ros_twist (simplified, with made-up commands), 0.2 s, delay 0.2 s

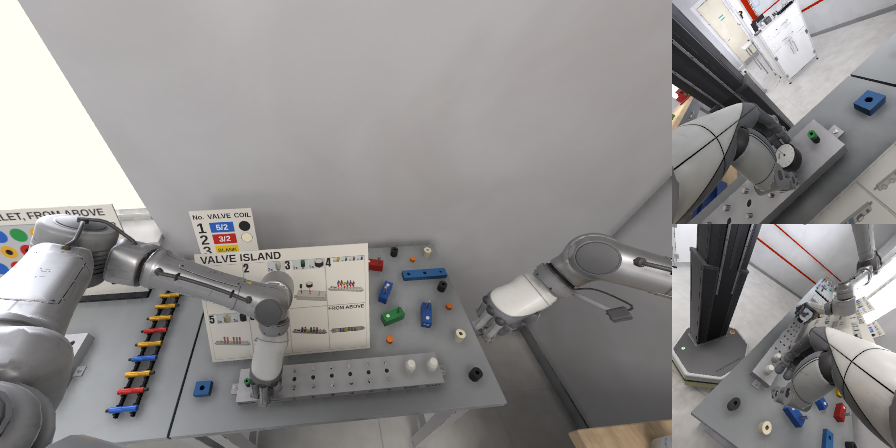R 459 -265 204, 0 0 -100, -37 93 0, 19, tips 16 33 134, 26 68 136, 7 67 135, -11 43 71. L 328 212 55, 0 1 -100, 100 8 0, 46, tips 14 -20 134, 26 -82 135, 7 -82 136, -11 -44 70. Base. Head 11 43. Camera 137 14 768, 72 13 -69, 18 -98 0

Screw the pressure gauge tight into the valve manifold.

right_twist: {linear: {x: 0.000, y: 0.000, z: 0.000}, angular: {x: 0.00, y: 0.00, z: 0.00}}
right_gripper: {position: 0.019}
right_thumb: {thumb_x: 0.000, thumb_y: 0.000, thumb_z: 0.000}
right_index: {index_x: 0.000, index_y: 0.000, index_z: 0.000}
right_middle: {middle_x: 0.000, middle_y: 0.000, middle_z: 0.000}
right_ring: {ring_x: 0.000, ring_y: 0.000, ring_z: 0.000}
left_twist: {linear: {x: -0.003, y: 0.003, z: 0.000}, angular: {x: -0.03, y: 0.01, z: 1.99}}
left_gripper: {position: 0.046}
left_thumb: {thumb_x: 0.000, thumb_y: 0.000, thumb_z: 0.000}
left_index: {index_x: 0.000, index_y: 0.000, index_z: 0.000}
left_middle: {middle_x: 0.000, middle_y: 0.000, middle_z: 0.000}
left_ring: {ring_x: 0.000, ring_y: 0.000, ring_z: 0.000}
cmd_vel: {linear: {x: 0.000, y: 0.000}, angular: {z: 0.00}}
head: {pan: 0.00, tilt: 0.00}
